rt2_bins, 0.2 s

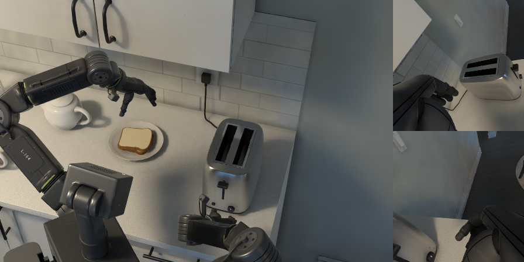R 461 95 1068, 40 73 -55, 71 -63 -32, 23, tips 13 14 105, 13 64 105, 5 36 63, -8 34 56, -18 32 50. L 332 377 1325, 0 0 -100, -100 0 0, 81, tips 13 10 103, 18 -89 104, 3 -90 105, -11 -90 102, -24 -88 86. Camera -126 -798 2490, 34 62 -71, 88 -48 1

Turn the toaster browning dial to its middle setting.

0 141 139 100 146 129 115 181 128 128 128 128 128 128 128 128 128 128 128 128 128 128 128 128 128 128 128 128 128 0 128 128 128 128 128 128 128 128 128 128 128 128 128 128 128
